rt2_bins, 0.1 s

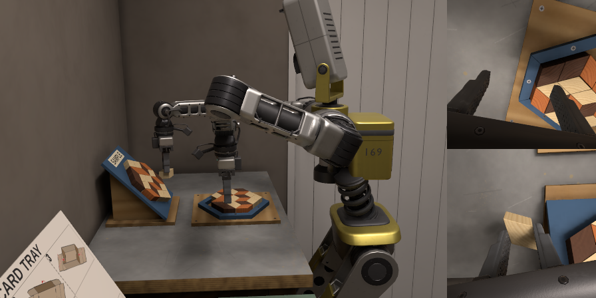R 574 -248 104, 1 0 -100, -29 96 0, 32. L 336 22 98, -2 -1 -100, 10 -99 1, 80. Base. Camera 240 1313 538, 8 -97 -23, -100 -8 -2

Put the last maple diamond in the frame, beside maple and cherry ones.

0 116 135 131 128 130 140 189 127 139 132 128 128 128 69 128 128 128
